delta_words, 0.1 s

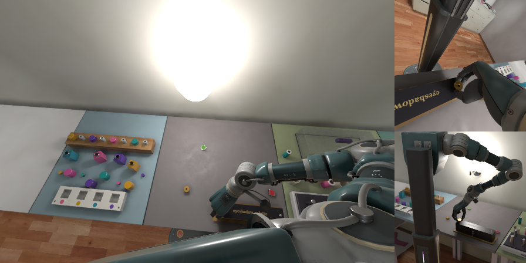R 97 734 77, 1 100 -1, -75 0 -67, 19, tips 14 29 124, 23 64 125, 6 63 125, -9 41 57, -21 40 52. Base. Camera 822, 0 85 52, 100 0 0

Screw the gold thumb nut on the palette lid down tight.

R left 1 near 3 cw 15 close 14t501503500i500498500m500499500r500501500l500501500 B500500500
